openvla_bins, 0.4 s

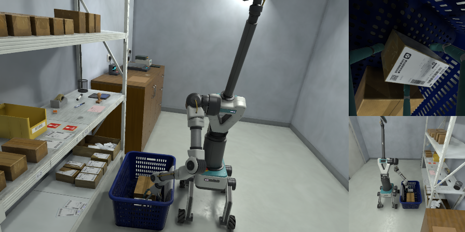R -211 668 1754, -47 82 33, -88 -46 -12, 110, tips 0 -61 199, 53 31 200, -54 31 200. Base. Camera 1355, 10 -93 -35

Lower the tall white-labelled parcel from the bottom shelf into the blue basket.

138 89 113 128 128 128 161 128 128 128 128 128 128 128 128 128 128 128 128
